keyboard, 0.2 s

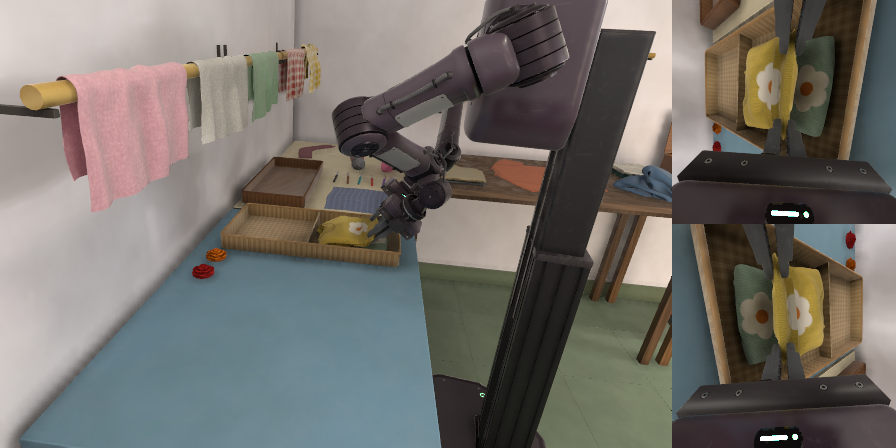R 144 486 1152, -68 72 -14, -74 -67 10, 8. L 130 486 1042, -62 72 31, 74 67 -9, 7. Base. Camera 547, 2 40 91, 100 -6 0

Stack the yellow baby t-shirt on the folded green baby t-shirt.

R> d7 f5 s1 l1 x1 L> d8 f4 s1 l1 x1
